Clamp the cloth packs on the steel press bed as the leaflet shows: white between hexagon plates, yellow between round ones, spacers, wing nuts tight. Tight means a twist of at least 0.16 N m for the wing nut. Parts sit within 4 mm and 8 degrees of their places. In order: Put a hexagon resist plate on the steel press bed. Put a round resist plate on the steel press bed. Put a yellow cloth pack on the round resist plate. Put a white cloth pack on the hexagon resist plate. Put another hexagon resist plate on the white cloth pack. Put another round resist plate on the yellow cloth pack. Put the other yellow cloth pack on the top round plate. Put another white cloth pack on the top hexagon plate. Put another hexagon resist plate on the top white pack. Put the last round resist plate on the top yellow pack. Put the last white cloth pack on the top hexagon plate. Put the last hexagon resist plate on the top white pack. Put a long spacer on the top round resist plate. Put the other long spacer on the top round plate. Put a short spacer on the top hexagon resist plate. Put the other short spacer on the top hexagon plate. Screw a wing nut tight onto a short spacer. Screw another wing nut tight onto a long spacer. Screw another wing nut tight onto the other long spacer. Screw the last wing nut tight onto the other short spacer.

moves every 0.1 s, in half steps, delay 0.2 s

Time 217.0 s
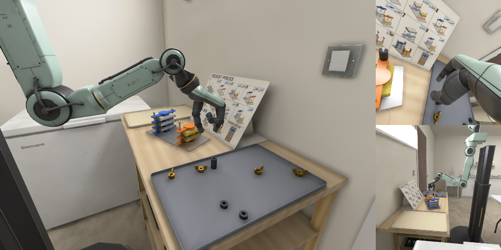C522 R516563393500600501598500518018t519530648i520583650m508552589r487548579e407530367

R511538435
R504538470
R502526492
R500512500
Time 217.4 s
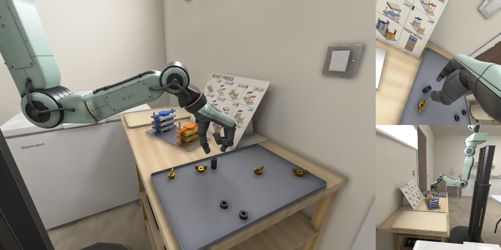C522 R519572375500600501598500518018t519530648i520583650m508552589r487548579e406530365

hold
R500500500
hold
hold
hold
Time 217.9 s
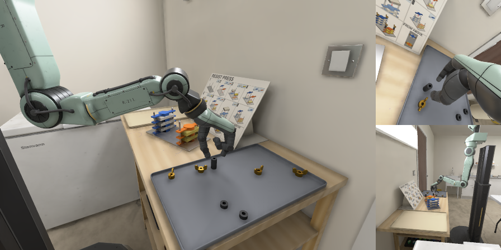C522 R519575375500600500598500518018t519530648i520583650m508552589r487548579e406530365

R498508512
R496518522
R496528518
R499534506
R500530500
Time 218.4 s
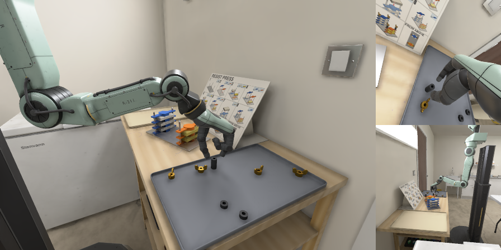C522 R519577377500600500598500518018t519530648i520583650m508552589r487548579e405531365

R500522500
R500510500
hold
hold
